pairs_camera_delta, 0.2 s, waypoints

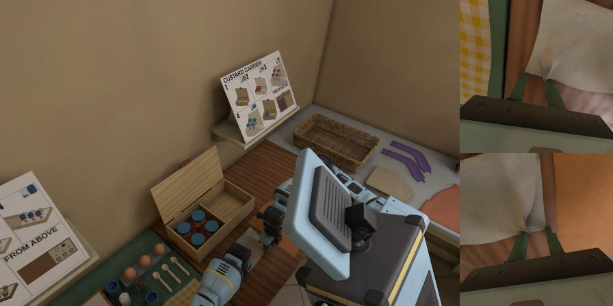R 170 408 1256, 0 76 64, 67 -48 57, 36. L 27 509 1134, -1 75 66, 66 -49 57, 37. Base. Camera 1141, 0 -76 -65

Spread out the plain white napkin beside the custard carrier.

R: position x=+2 y=-1 z=+2 rotation rx=+0.0 ry=+0.1 rz=-0.1 grip=-5 | L: position x=-2 y=+2 z=-2 rotation rx=-0.1 ry=+0.0 rz=+0.0 grip=-6 | base forward=+0 left=+0 turn_left=+0.0
